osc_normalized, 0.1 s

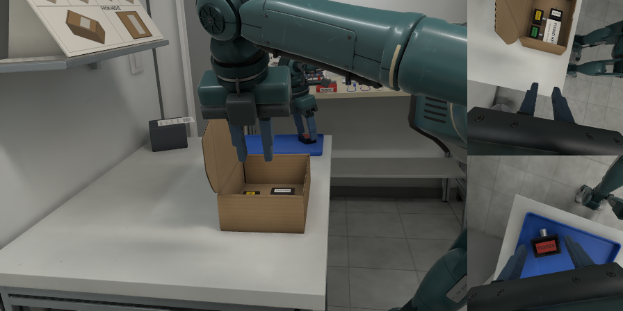R 396 -368 32, -17 -12 -98, -53 85 -1, 68. L 415 328 201, 0 -38 -92, -100 -2 0, 26. Base. Camera 298 901 387, 24 -92 -31, -97 -23 -8

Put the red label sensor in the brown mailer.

[-0.003, 0.001, -0.010, 0.000, 0.000, 0.000, -0.24, 0.000, 0.000, 0.000, 0.000, 0.000, 0.000, 0.53, 0.000, 0.000, 0.000]
